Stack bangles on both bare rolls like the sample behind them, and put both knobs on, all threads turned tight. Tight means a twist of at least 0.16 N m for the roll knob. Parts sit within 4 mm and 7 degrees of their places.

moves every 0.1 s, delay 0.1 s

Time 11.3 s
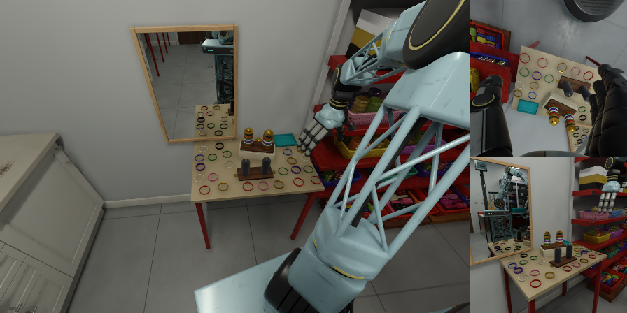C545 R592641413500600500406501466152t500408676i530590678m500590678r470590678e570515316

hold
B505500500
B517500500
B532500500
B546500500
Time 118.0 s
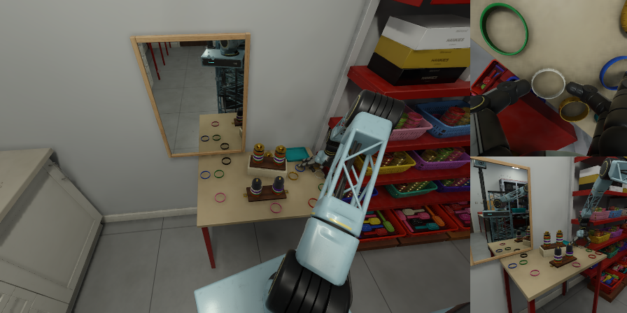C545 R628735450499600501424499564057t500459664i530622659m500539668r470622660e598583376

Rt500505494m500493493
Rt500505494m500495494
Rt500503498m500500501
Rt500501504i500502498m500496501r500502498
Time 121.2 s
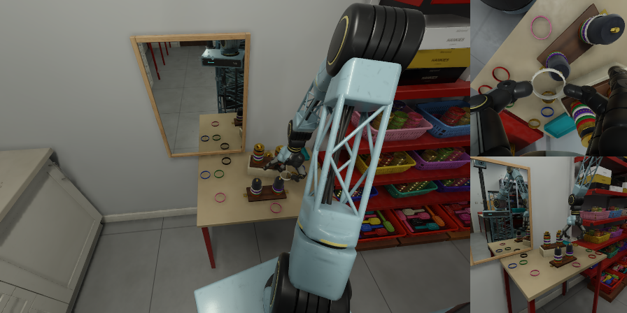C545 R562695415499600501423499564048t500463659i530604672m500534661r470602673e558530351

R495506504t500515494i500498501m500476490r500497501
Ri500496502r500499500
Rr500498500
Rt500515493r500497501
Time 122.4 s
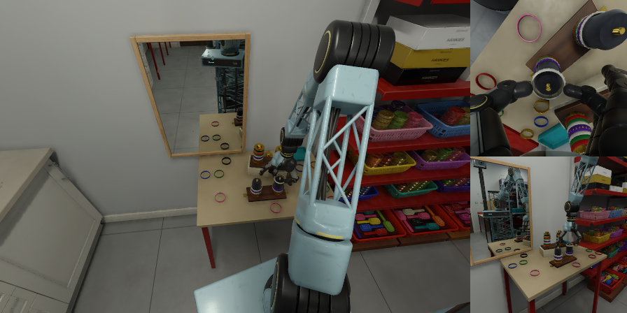C545 R558708417498600501423498564048t500463659i530595676m500534661r470595676e558539360

R500520500t500508497i500499500m500487496
R500516500t500500501i500501500m500499500
R500509500i500501500m500500501
R500504499m500501502
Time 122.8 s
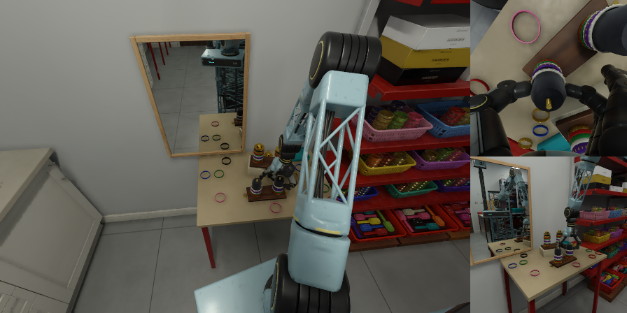C545 R558716417498600501423498564048t500463659i530595676m500534661r470595676e558544366

Rt500499501i500499500m500502503
Rt500499502m500502503
Rt500494508i500501499m500505508r500502499
Rt500495508i500515492m500505508r500516492
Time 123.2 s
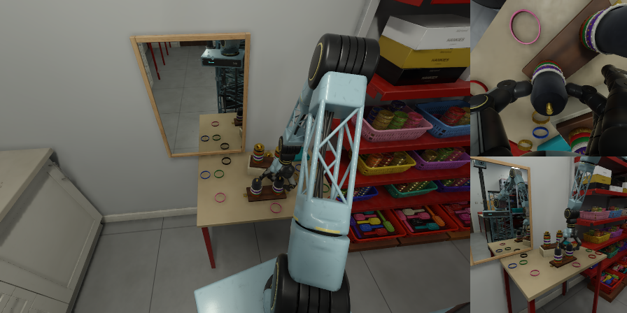C545 R558718417498600501423498564051t500462661i530595676m500536664r470595676e558545367

Ri500520488m500504505r500522487
Rt500497503i500519488r500520487
R500495500t500500501i500514490r500514489
R500484500t500501499i500510493r500510492
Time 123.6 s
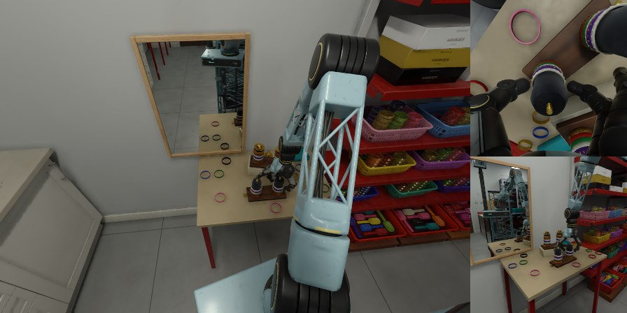C545 R558718417498600501423498564062t500456669i530613666m500542671r470614666e558545367

R500471500i500507494
R501460499t500500499r500503497
R507455497t500502496i500501499m500498496r500501499
R520458491t500503499m500496499
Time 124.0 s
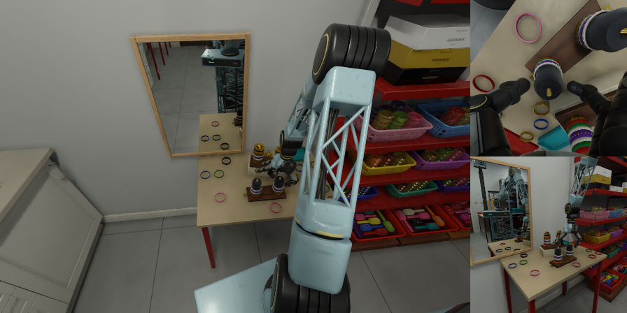C545 R559705417499600501423498564062t500457669i530620661m500542671r470623659e558535356

R534469488t500500499m500500499
R546487489t500500501m500498500
R552503494t500504500i500499500m500492498r500499500
R554514499t500500499i500502498m500501500r500502498
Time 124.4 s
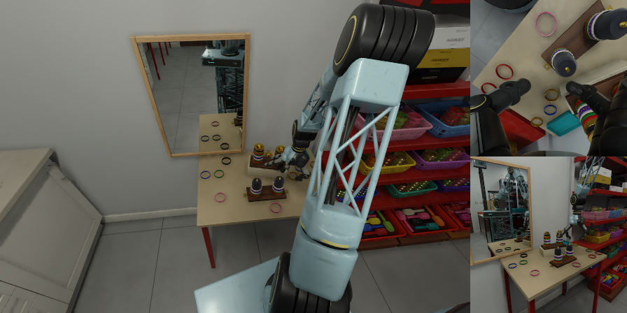C545 R574694413499600501423498564057t500458667i530622659m500539669r470622659e567531348

R552518503t500502499i500502498m500497499r500502498
R550521506t500498498i500505496m500504499r500505496
R549524509i500505496r500505496
R548526511i500505496r500505496
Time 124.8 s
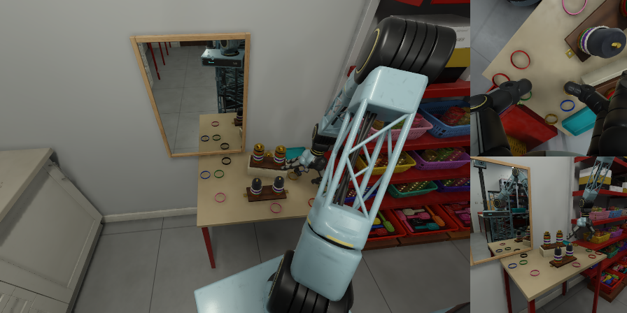C545 R595702414498600500423498564054t500460666i530622660m500537668r470622660e581540352

R547527513501500499500i500502498r500502498
R545528514
R542529515
R539530514
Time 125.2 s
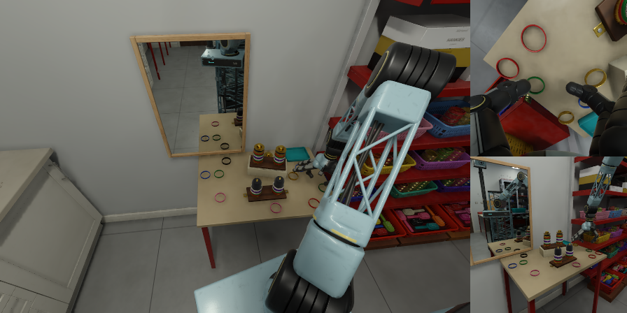C545 R612712419498600501423498564057t500459665i530624657m500539668r470624657e590549357

R532528513
R522524509
R512517506
R505508503
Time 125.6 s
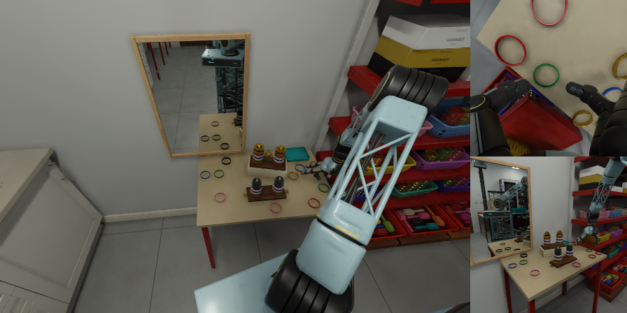C545 R625723424498600500423498564057t500459665i530625657m500539668r470625657e600562361

hold
hold
hold
hold
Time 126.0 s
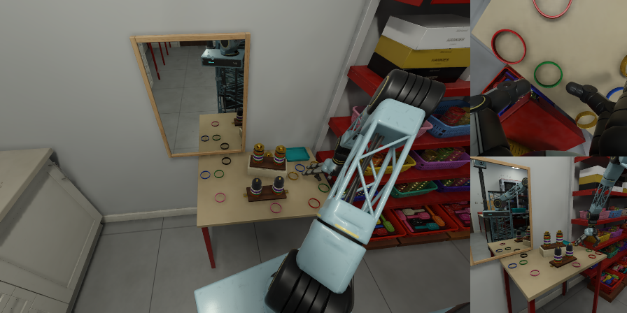C545 R627726425499600501423498564057t500459665i530625657m500539668r470625657e600564362

R500508500
R500517500
R500522500
R500519501
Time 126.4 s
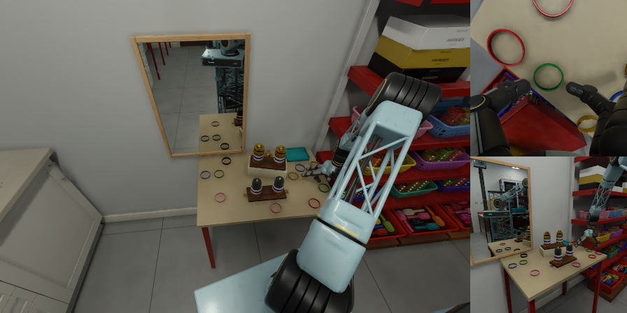C545 R627730425499600501423498564057t500459665i530625657m500539668r470625657e601566364

R499513500
R499509500
hold
R500503500t500501498m500499498
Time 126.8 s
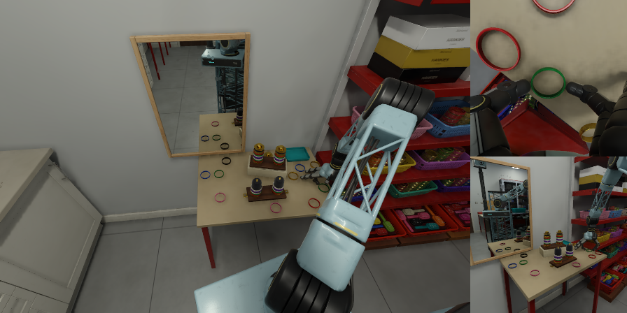C545 R627735425499600501423499564057t500459665i530625657m500539668r470625657e602570366

Rt500505493m500495492
hold
Rt500503497m500498498
Rt500501504i500498502m500496502r500498502
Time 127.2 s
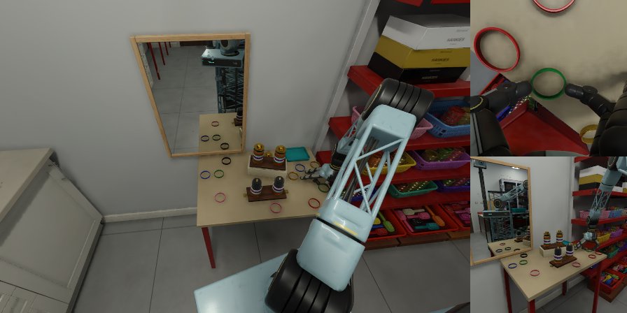C545 R627736425499600501423499564050t500463659i530625657m500536661r470625657e602571366

Ri500495504r500495504
Rt500502502m500495499
R500500499
R500499499t500503499i500497503r500496503
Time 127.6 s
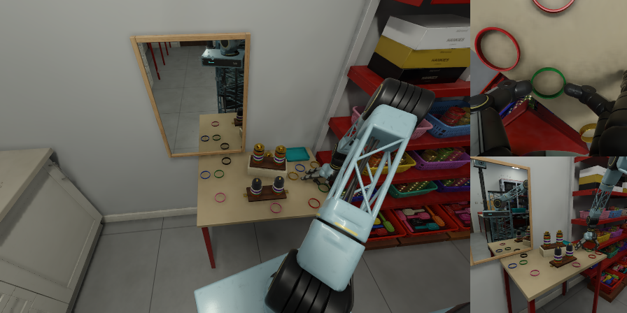C545 R627735425499600501423498564049t500462662i530620661m500534663r470620661e602571366

R499498500i500497503
R499496500t500503498m500497498
R500494500i500501499m500497498
R500491499m500496498r500499501
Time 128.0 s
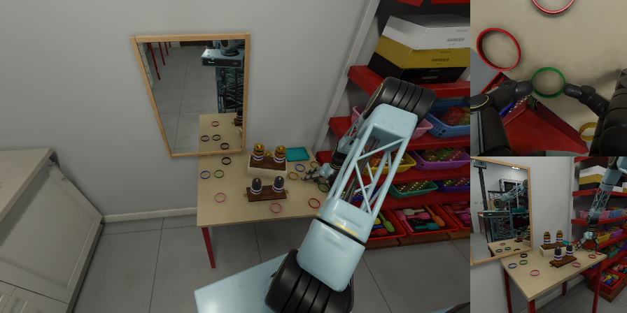C545 R627733425499600501423498564047t500463661i530617663m500534662r470617663e602569365

R498484498t500503498i500502498m500495498r500498502
R495476497t500504498i500498501m500494498r500497502
R488466494i500496503m500493497r500496502
R480461489t500505498i500494504m500492497r500497502
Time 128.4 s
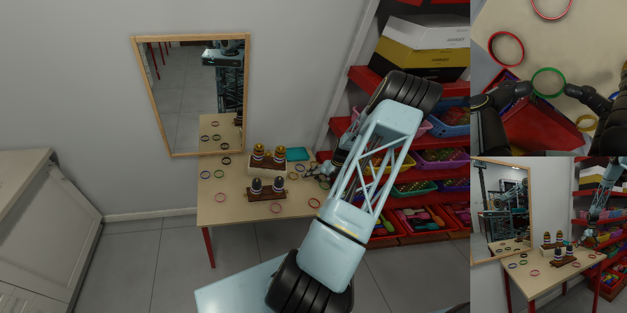C545 R625724423499600501423498564047t500463660i530617663m500534661r470613666e599561362

R472459487i500494504m500491497r500498502
R465461485
R460465485t500507497i500496503m500490496r500496502
R456468486
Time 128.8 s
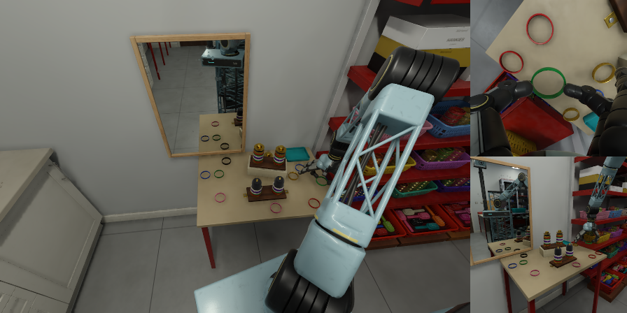C545 R611708418499600502423498564047t500463660i530611667m500534661r470611668e589546354

R453472488t500508497i500496502m500488496r500498501
R451475491i500497502m500487495r500498502
R449479493t500509497i500497502m500486495r500497502
R448483496
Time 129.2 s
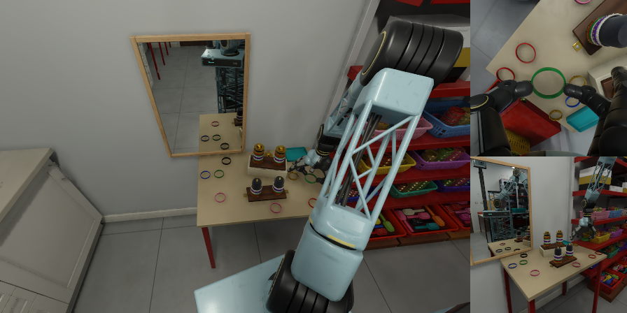C545 R591698414499600502423498564047t500463660i530607670m500534661r470608670e575534349

R446487500t500510496i500497502m500485494r500497502
R446491503t500511496i500497502m500484494r500497502
R448497506t500511495i500496502m500483493r500497502
R454502508
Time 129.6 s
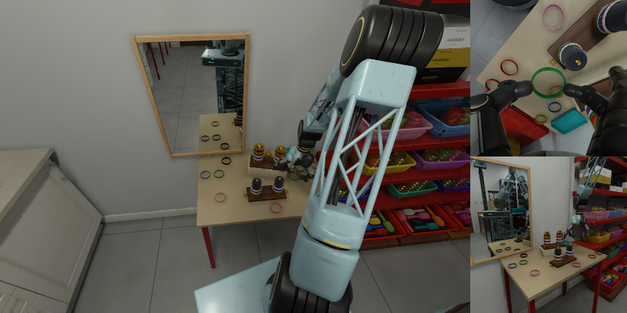C545 R572694414499600502423498564047t500463660i530604672m500534661r470604672e565530348

R466508508t500512495i500497501m500482493r500497501
R478512506i500497501m500481492r500497501
R490509503t500513494i500497501m500480492r500497502
R497503502t500514494i500497502m500479492r500497502
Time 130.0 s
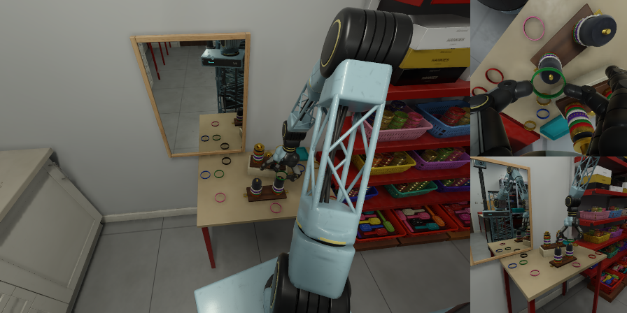C545 R559698417499600501423499564047t500463660i530599674m500534661r470601673e557532353

hold
Rt500515494i500497502m500478491r500497501
R500501500
R500504501i500497501r500498501
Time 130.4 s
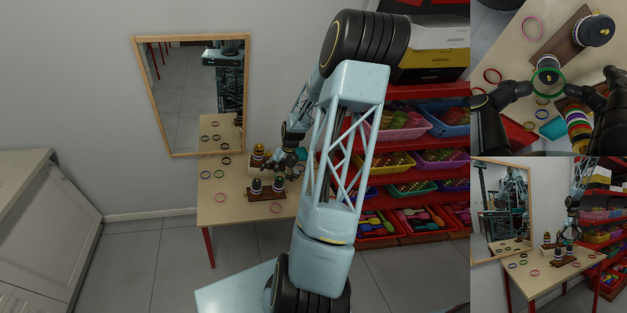C545 R559698417499600501423498564047t500463660i530597676m500534661r470597675e557533353

R500509501
R500514501r500498501
R500517500
R500520500
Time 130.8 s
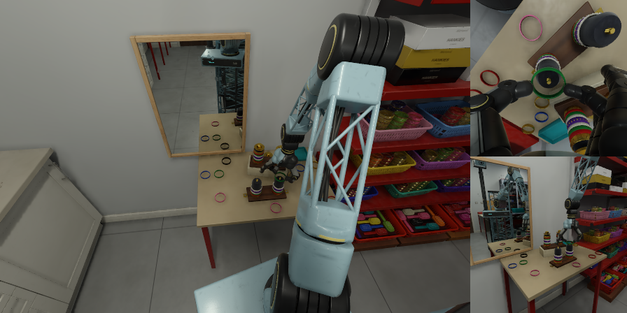C545 R559703417499600501423498564047t500463660i530595676m500534661r470595676e558536357

R499523500
R499523500
R500520500t500511495m500483494
R500515499t500504498m500494498
